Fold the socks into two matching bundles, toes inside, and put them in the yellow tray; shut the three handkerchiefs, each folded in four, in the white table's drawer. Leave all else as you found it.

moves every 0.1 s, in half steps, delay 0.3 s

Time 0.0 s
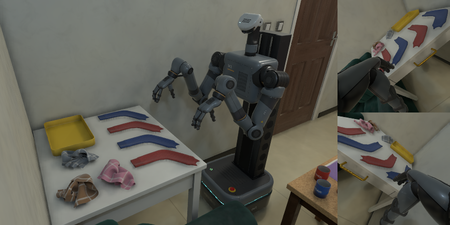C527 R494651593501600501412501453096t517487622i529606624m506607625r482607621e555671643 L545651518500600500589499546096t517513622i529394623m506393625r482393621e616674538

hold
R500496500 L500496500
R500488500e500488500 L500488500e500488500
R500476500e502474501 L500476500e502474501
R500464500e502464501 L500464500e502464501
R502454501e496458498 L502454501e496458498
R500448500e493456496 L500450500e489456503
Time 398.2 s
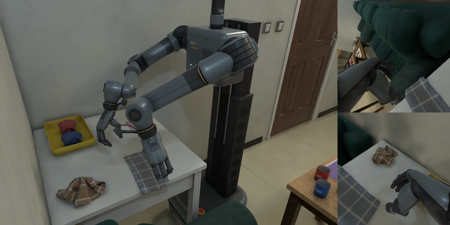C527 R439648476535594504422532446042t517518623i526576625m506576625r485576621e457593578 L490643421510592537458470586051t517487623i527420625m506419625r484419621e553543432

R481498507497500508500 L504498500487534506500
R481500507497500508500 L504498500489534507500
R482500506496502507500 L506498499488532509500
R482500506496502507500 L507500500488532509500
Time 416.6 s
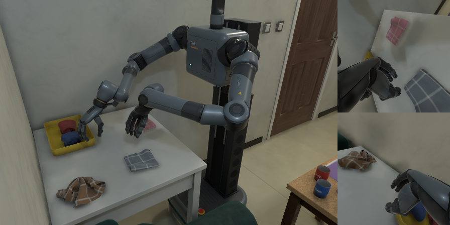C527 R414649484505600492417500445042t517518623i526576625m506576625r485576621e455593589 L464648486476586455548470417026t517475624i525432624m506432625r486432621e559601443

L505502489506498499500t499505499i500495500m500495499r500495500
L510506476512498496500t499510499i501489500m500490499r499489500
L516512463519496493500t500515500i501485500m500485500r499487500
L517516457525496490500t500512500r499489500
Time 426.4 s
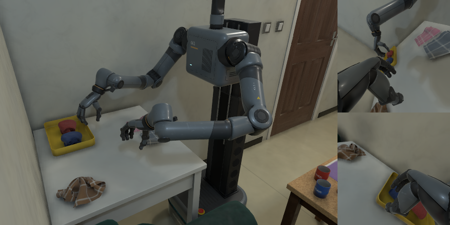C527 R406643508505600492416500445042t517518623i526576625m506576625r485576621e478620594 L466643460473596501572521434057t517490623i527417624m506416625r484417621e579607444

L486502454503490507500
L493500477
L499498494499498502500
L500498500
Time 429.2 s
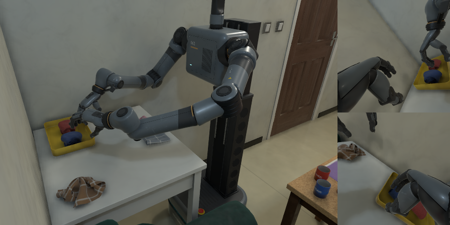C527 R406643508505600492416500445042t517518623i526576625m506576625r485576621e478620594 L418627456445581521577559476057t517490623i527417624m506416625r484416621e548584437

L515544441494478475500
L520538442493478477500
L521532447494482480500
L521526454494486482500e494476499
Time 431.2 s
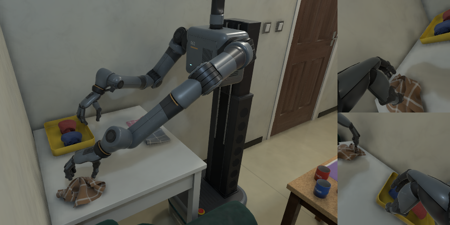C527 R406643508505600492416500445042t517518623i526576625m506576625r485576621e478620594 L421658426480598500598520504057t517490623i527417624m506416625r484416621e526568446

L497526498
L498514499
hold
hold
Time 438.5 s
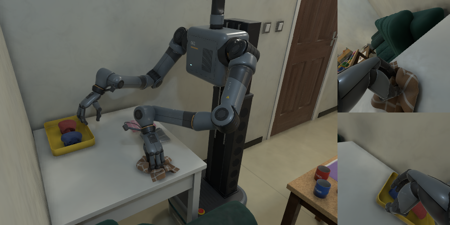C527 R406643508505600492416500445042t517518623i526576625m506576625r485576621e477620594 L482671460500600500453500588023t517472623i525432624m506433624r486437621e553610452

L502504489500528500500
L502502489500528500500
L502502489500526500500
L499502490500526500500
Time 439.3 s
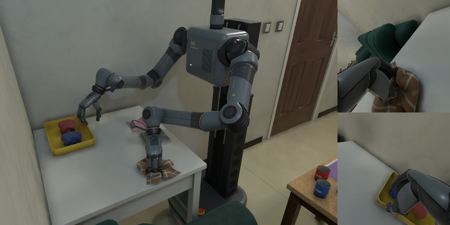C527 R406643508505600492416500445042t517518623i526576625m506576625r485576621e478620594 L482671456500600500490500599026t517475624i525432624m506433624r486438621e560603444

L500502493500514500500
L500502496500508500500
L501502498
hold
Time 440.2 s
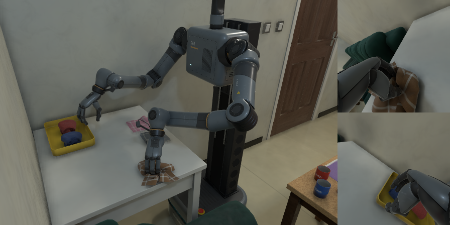C527 R406643508505600492416500445042t517518623i526576625m506576625r485576621e477620594 L483671454500600501509499600025t517475624i525432624m506433624r486438621e564600441

Le526556542
Le524556548
Le521552553
L502498501e519544549
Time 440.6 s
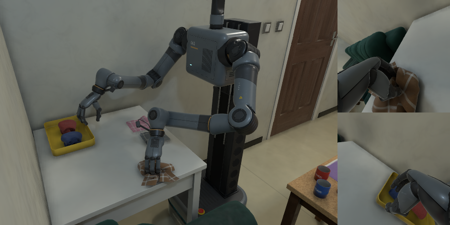C527 R407643508505600492416500445042t517518623i526576625m506576625r485576621e477620594 L483671454500600501509499600025t517474624i525432624m506433624r486438621e569610447

L503482499497502501500t499504500i500496501m500496501r500495500e513522525
L502462501497506501500t499509500i501491501m500490501r499486500
L500438500500510500500t500512500i501488500m500487500r499487500
L500426500500514500500t500510500i501491500r499489500
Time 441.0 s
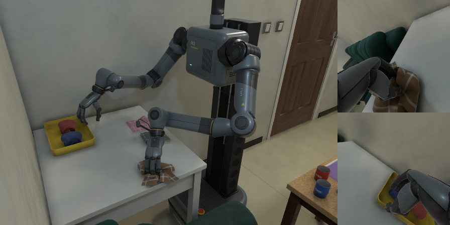C527 R406643508505600492416500445042t517518623i526576625m506576625r485576621e477620594 L483670454500600501509499600026t517474624i525432624m506433624r486438621e572618456

L503434499497520501500m500494500r499492500
L504452498496528502500
L507470493496532502500m500499500e536470468
L513480487495534504500e546464467
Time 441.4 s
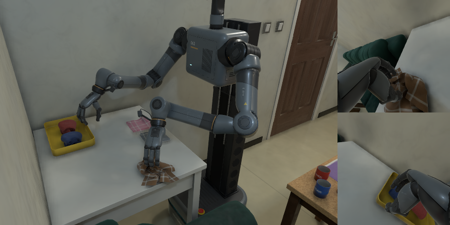C527 R406643508505600492416500445042t517518623i526576625m506576625r485576621e477620594 L483655454500600499521501598050t517486624i527420625m506420624r485422621e574616453

L518484483495536504500e554462470
L522486480496536502500e560460471
L524488477496534502500e563454473
L526488474497534505500
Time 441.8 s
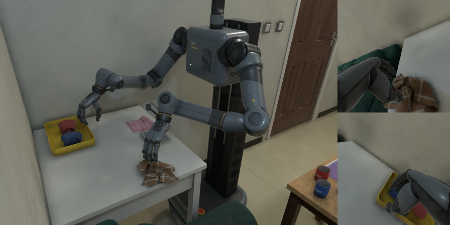C527 R406643508505600492416500445042t517518623i526576625m506576625r485576621e478620594 L485650451496600496545505589052t517487624i527419625m506419625r484419621e584608446

L528490470497536505500
L530492471495536504500
L530494471495534504500
L530494471496534502500
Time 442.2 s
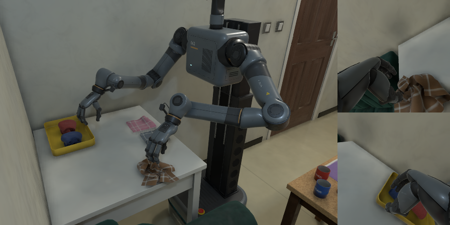C527 R406643508505600492416500445042t517518623i526576625m506576625r485576621e477620594 L490647446493600495565508576052t517488624i527419625m506419625r484419621e594600442

L530496471496536502500
L527496475495536504500
L526498476494534506500
L525500478492532509500
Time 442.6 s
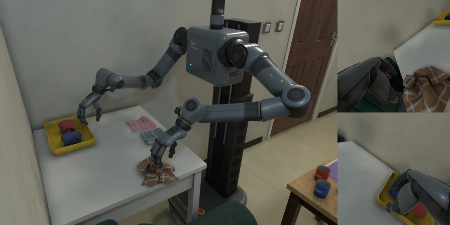C527 R406643508505600492417500445042t517518623i526576625m506576625r485576621e477620594 L497646439489599494584513552052t517488624i527419625m506419625r484419621e610581439

L524502480490530513500
L526506481489530514500
L529510480489530517500
L531512479489530517500
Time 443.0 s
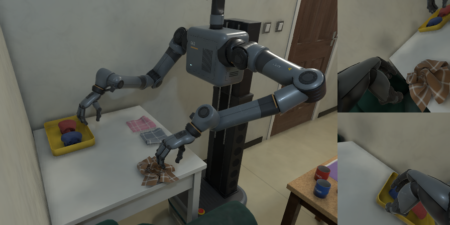C527 R406643508505600492416500445042t517518623i526576625m506576625r485576621e477620594 L502646434480598492594521528052t517488624i527419625m506419625r484419621e617570440

L531514479488528516500
L531516479488528516500
L530518481488528516500
L528520482488530516500
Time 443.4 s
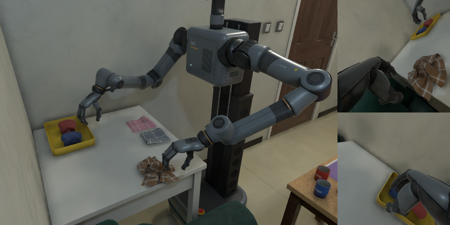C527 R406643508505600492416500445042t517518623i526576625m506576625r485576621e477620594 L508647430468594490594533507052t517488624i527419625m506419625r484419621e624573446

L526520485489530517500e507546528
L523520489489528517500e500544523
L520522494488528516500e495538516
L517522496489528517500e488536509
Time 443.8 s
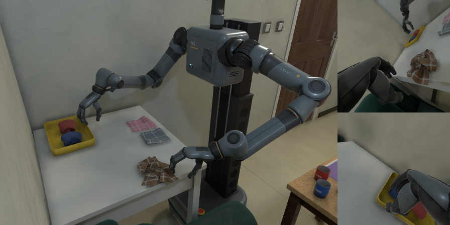C527 R406643508505600492416500445042t517518623i526576625m506576625r485576621e477620594 L514651426454588490588544483052t517488624i527419625m506419625r484419621e630583454

L514524499495526520500
L512526500500522523500
L511530502505520526500
L511534502507518530500
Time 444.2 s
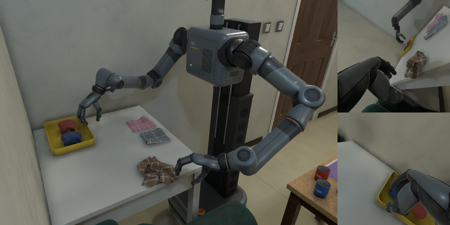C527 R406643508505600492416500445042t517518623i526576625m506576625r485576621e477620594 L518656425438579496573555459052t517488624i527419625m506419625r484419621e628594458

L508538503509516531500
L507542504508516529500
L506544506508516529500
L504544505508516529500
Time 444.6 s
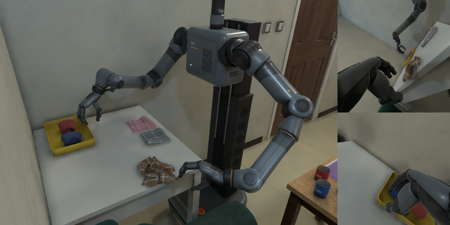C527 R407643508505600492416500445042t517518623i526576625m506576625r485576621e477620594 L520662426424565507555569454052t517488624i527419625m506419625r484419621e623603460

L502536504507514523500
L500524504505510515500
hold
L499502502
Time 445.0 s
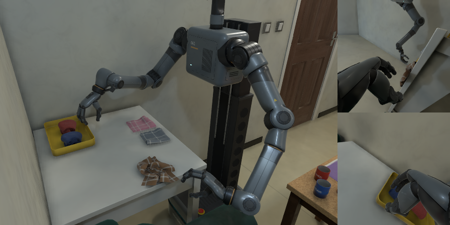C527 R406643508505600492416500445042t517518623i526576625m506576625r485576621e478620594 L521671427413544521530583453052t517488624i527419625m506419625r484419621e603616459

L502500501500500500500
hold
hold
L491502506
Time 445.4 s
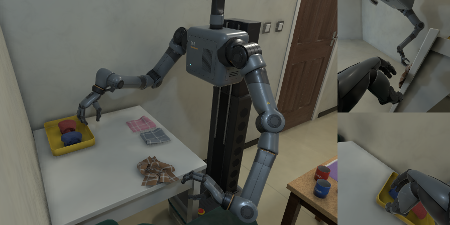C527 R406643508505600492416500445042t517518623i526576625m506576625r485576621e478620594 L521672428412541523527584454052t517488624i527419625m506419625r484419621e599617459

L483502516498500499500
L475502525
L469502530
L465502535
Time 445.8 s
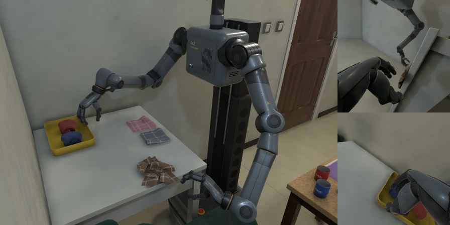C527 R406643508505600492416500445042t517518623i526576625m506576625r485576621e477620594 L519673429412541523527584454052t517488624i527419625m506419625r484419621e599617459

L465502535
L465502535
L466500533
L473498525
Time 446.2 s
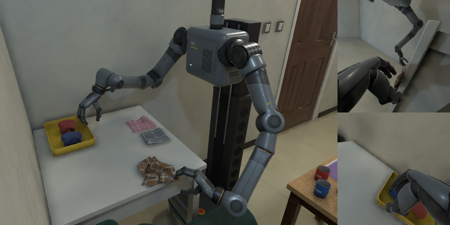C527 R406643508505600492416500445042t517518623i526576625m506576625r485576621e477620594 L512673436412541523527584453052t517488624i527419625m506419625r484419621e600619462

L481498519
L489500510
hold
hold
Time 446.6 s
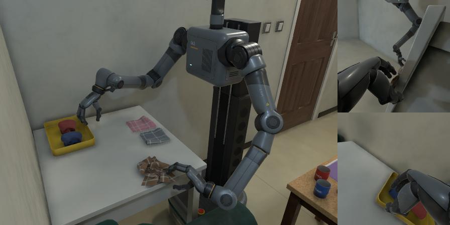C527 R406643508505600492416500445042t517518623i526576625m506576625r485576621e477620594 L506673442412541523527584453052t517488624i527419625m506419625r484419621e600620464

hold
L501498498t500494500i500505500m500505500r500505500
L502496497
Li500505500m500505500r500505500
L504498498t500496500i500505500m500505500r500505500
L504496498t500496500i499505500m500505500r500505500
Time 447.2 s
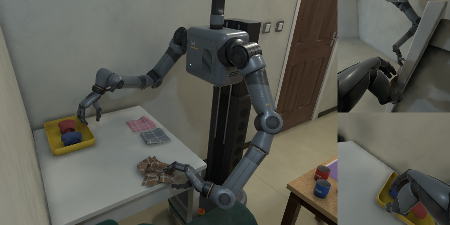C527 R406643508505600492416500445042t517518623i526576625m506576625r485576621e477620594 L505673442412541523527584453048t517485624i526421625m506421625r485421621e600620464

L502496497t500496500i499506500m500505500r500505500
L502498497t500496500i499506500m500505500r500506500
L502498497t500496500i499506500m500505500r500505500
L501496498t500496500i499506500m500505500r500506500
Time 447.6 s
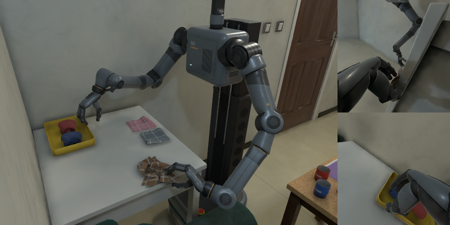C527 R406643508505600492416500445042t517518623i526576625m506576625r485576621e477620594 L506672442412541523527584453036t517480624i526428625m506427624r485427621e601620464

L501496498t500495500i499506500m500505500r500506500
L502498497t500495500i499506500m500505500r500506500
L502498497t500495500i499506500m500505500r501506500
L502496497t500495500i499506500m500505500r501506500
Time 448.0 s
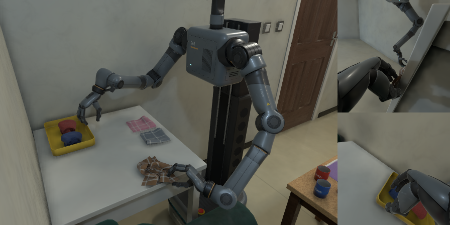C527 R406643508505600492416500445042t517518623i526576625m506576625r485576621e477620594 L506672441412541523527584453025t517476624i525435625m506433625r486434621e601620463

L502496497t500495500i499506500m500505500r501506500
L502496497t500495500i499507500m500505500r501506500
Lt500495500i499507500m500505500r501506500
Lt500495500i499507499m500505500r501506500
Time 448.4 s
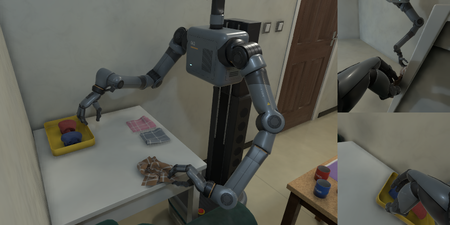C527 R406643508505600492416500445042t517518623i526576625m506576625r485576621e477620594 L506671440412541523527584453014t517471624i525441625m506438625r486440621e601619463

Lt500494500i499506499m500505500r501506499
Lt500494500m500505500r500505499
Lt500493500m500505500
Lt500492499m500505500
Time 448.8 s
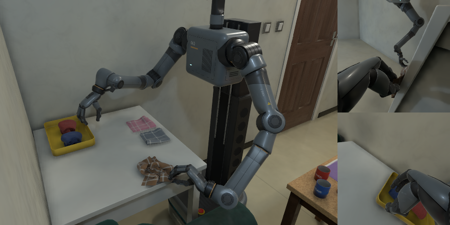C527 R406643508505600492416500445042t517518623i526576625m506576625r485576621e477620594 L507671440412541523527584453001t517464624i524449625m506445625r487448622e601619463

Li500502499m500502500
Lt502481493i499511496m500505497
Lt505468486i498519492m500509495
Lt507459477i498525487m500512492
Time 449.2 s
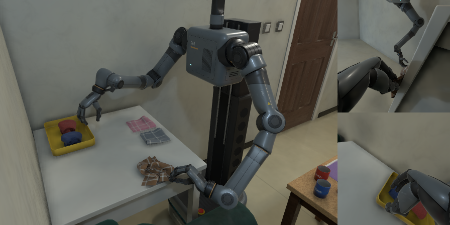C527 R406643508505600492416500445042t517518623i526576625m506576625r485576621e477620594 L507671440412541523527584453000t516462625i524448625m506450625r487452621e601619463

Li498524488m500512493
L500500500499500497500
Lt508463479
hold
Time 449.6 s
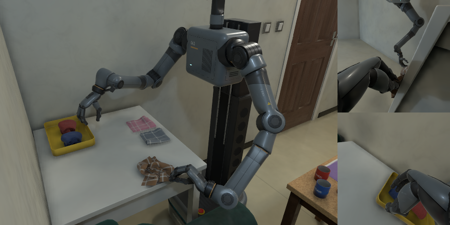C527 R407643508505600492416500445042t517518623i526576625m506576625r485576621e477620594 L507670440412541523527584453000t514457624i524450625m506449625r487452620e601619463

hold
hold
hold
hold
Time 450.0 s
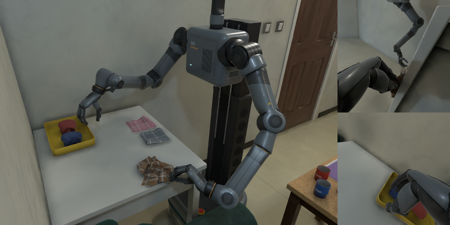C527 R406643508505600492416500445042t517518623i526576625m506576625r485576621e477620594 L507671440412542523528584453000t514457623i524450625m506448626r487452620e602619463

hold
hold
hold
L502500501
